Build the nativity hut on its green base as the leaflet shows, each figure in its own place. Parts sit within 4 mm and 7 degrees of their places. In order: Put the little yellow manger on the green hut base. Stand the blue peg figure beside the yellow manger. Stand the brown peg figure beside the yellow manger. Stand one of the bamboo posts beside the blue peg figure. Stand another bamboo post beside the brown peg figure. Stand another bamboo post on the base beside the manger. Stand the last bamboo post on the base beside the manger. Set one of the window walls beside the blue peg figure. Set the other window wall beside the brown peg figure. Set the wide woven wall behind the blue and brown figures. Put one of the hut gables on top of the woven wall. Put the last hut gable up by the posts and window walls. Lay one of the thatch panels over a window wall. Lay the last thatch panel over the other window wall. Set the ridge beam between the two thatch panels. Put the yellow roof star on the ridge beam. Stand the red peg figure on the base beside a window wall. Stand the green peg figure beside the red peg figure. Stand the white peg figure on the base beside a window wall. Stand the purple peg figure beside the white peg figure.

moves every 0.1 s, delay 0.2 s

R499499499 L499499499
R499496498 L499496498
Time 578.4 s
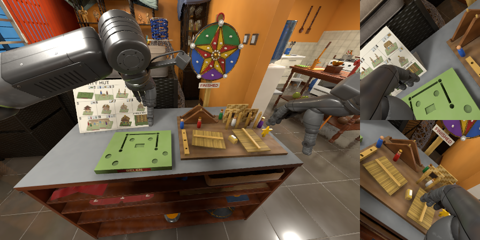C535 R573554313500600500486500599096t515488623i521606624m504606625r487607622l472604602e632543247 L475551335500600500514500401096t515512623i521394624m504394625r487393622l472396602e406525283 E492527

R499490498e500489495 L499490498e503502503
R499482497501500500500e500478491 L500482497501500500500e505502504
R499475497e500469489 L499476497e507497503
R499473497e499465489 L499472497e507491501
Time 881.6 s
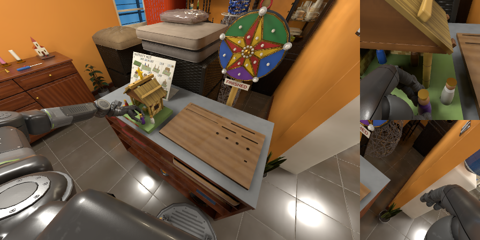C547 R623535286500600500550500587096t515488623i521606624m504606625r487607622l472604602e619512190 L437634379557581486477500403016t516470624i524438625m506439625r490457556l478458551e378561297 E520546

hold
hold
L502500500
hold
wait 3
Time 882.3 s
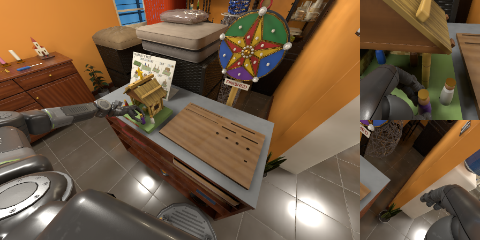C547 R623535286500600500550500587096t515488623i521606624m504606625r487607622l472604602e619512190 L437634379557581486477500403016t516470624i524438625m506439625r490457556l478458551e378561298 E520546

L500500499501500503500i498508497m500509496
L499501499502500505500
L499501500502500504500
L500501500501500502500
L501501500
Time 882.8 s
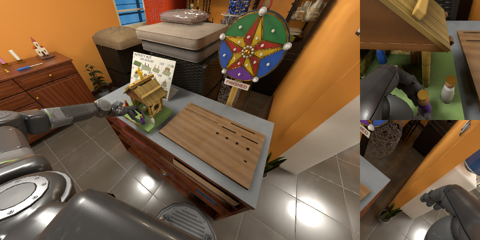C547 R623535286500600500550500587096t515488623i521606624m504606625r487607622l472604602e619512190 L437634379553584488477500403016t515470624i523439625m506439625r490457556l478458551e378560297 E520546

L501501501
L501502501
hold
L500502500
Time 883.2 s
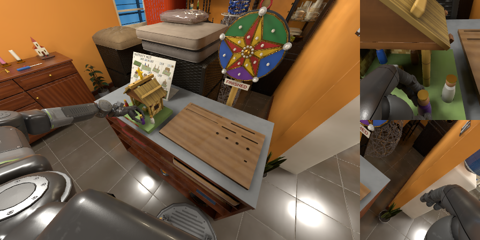C547 R623535286500600500550500587096t515488623i521606624m504606625r487607622l472604602e619512190 L437635379553584488477501403016t515470624i523439625m506439625r490457556l478458551e378560298 E520546

L500502500
L500502500
L500502500
L500502500t500484496i499507498
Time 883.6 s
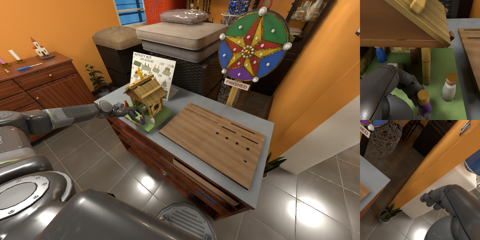C547 R623535286500600500550500587096t515488623i521606624m504606625r487607622l472604602e619512190 L437636379553584488477501403016t515470624i523439625m506439625r490457556l478458551e379561298 E520546

L501502500
hold
hold
Lt500492498i500504499m500505498
Lt500501500i500501500m500501500
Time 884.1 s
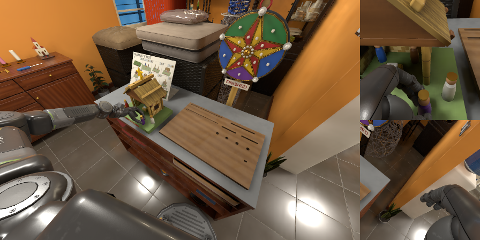C547 R623535286500600500550500587096t515488623i521606624m504606625r487607622l472604602e619512190 L437637379553584488477501403019t516472625i524438625m506438625r490457556l478458551e379561298 E520546

Li500499500m500499500
Lt500501500i499498500m500498500
Lt500501500i500497500m500497500
Lt500502500i500497500m500497500
Lt500508499i500492500m500492500r500502503l500501503
Li500492500m500491500r500503504
Lr500502507l501502506
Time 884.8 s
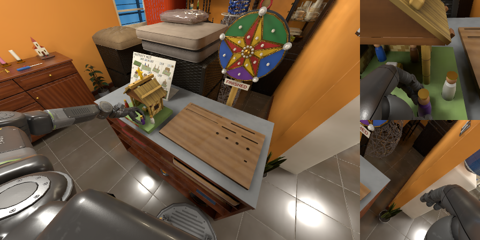C547 R623535286500600500550500587096t515488623i521606624m504606625r487607622l472604602e619512190 L437637379553584488477501403024t516474625i524434625m506435625r490457556l478458551e379561298 E520546

Lt499501500
Li500499500r500500504l500500503
Lr500500502l500500502
L500496500r500500502
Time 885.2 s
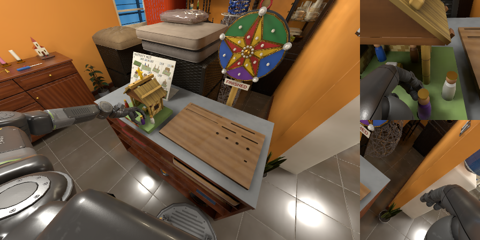C547 R623535286500600500550500587096t515488623i521606624m504606625r487607622l472604602e619512190 L437637379553584488477501403038t515480624i524427625m506427625r490460564l478461557e379561298 E520546

L499489500
L494478500501503502500r500500501l501500501
L487466501503506504500
L479458501505510507500
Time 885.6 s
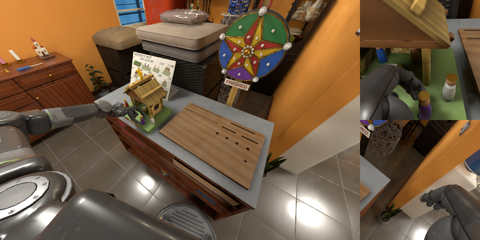C547 R623535286500600500550500587096t515488623i521606624m504606625r487607622l472604602e619512190 L436633379552585488476501403038t515480624i524427625m506426625r490460566l479461559e378560297 E520546

L473456502507512508500
L469456502508514509500
L469457502508514509500
L468457501508514508500
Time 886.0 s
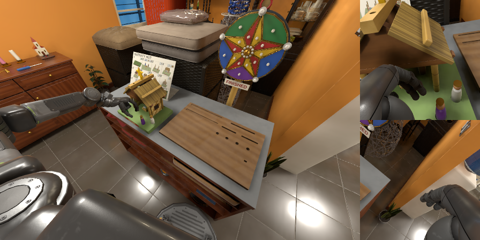C547 R623535286500600500550500587096t515488623i521606624m504606625r487607622l472604602e619512190 L425616379540591489460506408038t515480624i524427625m506426625r490460566l479461559e374555292 E520546

L468457501509514508500
L468457501509514507500
L469457501510513507500
L469457501510513506500
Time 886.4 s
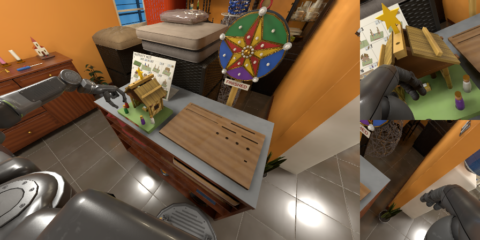C547 R623535286500600500550500587096t515488623i521606624m504606625r487607622l472604602e619512190 L411599380528596494442512419038t515480624i524427625m506426625r490460566l479461559e373553289 E520546

L468457501510513506500
L469458501510513505500
L470461501510512505500
L475466501509510504500
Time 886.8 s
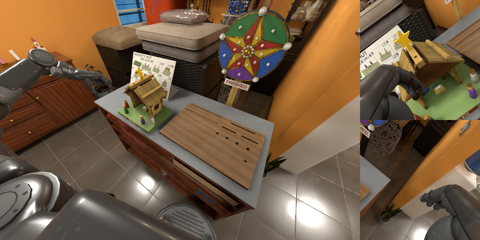C547 R623535286500600500550500587096t515488623i521606624m504606625r487607622l472604602e619512190 L397582380520598504427517433038t515480624i524427625m506426625r490460566l479461559e373551290 E520546

L482476501506507502500
L491486501503504501500
L497494500
hold
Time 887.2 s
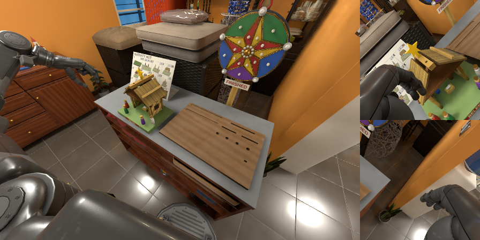C547 R623535286500600500550500587096t515488623i521606624m504606625r487607622l472604602e619512190 L389571381517598511420521444038t515480624i524427625m506426625r490460566l479461559e375550293 E520546

L501499500
hold
hold
hold
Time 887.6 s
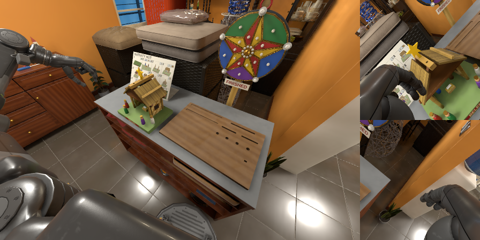C547 R623535286500600500550500587096t515488623i521606624m504606625r487607622l472604602e619512190 L389571381517598511420520444038t515480624i524427625m506426625r490460566l479461559e375550293 E520546

hold
hold
hold
hold
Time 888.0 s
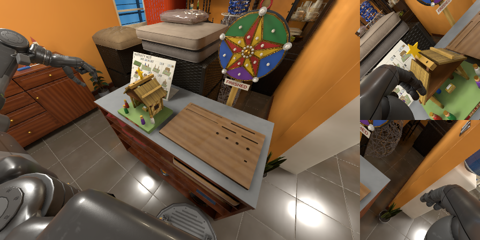C547 R623535286500600500550500587096t515488623i521606624m504606625r487607622l472604602e619512190 L389571381517598511420520444038t515480624i524427625m506426625r490460566l479461559e375550293 E520546

done
